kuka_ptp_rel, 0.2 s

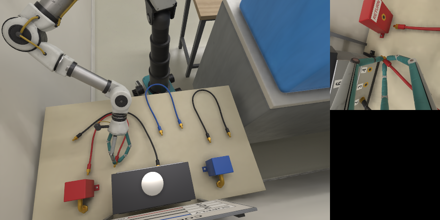R joints 42 70 -87 110 3 -66 -68, 558 -474 912, 59 -42 -69, -56 40 -72, 14, tips 0 -13 199, 12 5 199, -13 6 199. Torso joints 507. Base. Camera 731 -354 1716, -35 21 -91, 42 90 5

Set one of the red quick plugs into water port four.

PTP_REL {A1 -0.71, A2 0.75, A3 -0.62, A4 0.17, A5 -4.73, A6 4.46, A7 -1.60}
GRIP(0.0)
